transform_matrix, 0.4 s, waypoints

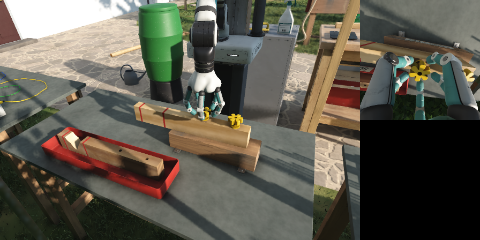R 568 155 175, -1 0 -100, 68 73 0, 56, tips 0 -36 147, 35 -12 147, 21 28 147, -21 29 147, -34 -11 147. Base. Camera 1178 403 584, -72 -41 -56, -46 89 -6
matrix: -0.734 0.680 -0.005 0.568 0.680 0.734 0.000 0.155 0.004 -0.003 -1.000 0.175; gripper: 0.056; thumb: 0.000 -0.036 0.147; index: 0.035 -0.012 0.147; middle: 0.021 0.028 0.147; ring: -0.021 0.029 0.147; little: -0.034 -0.011 0.147
base: 0.000 0.000 0.000

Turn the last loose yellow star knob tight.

matrix: -0.993 -0.114 -0.006 0.568 -0.114 0.993 0.003 0.154 0.006 0.004 -1.000 0.175; thumb: 0.000 -0.036 0.146; index: 0.034 -0.012 0.147; middle: 0.021 0.029 0.147
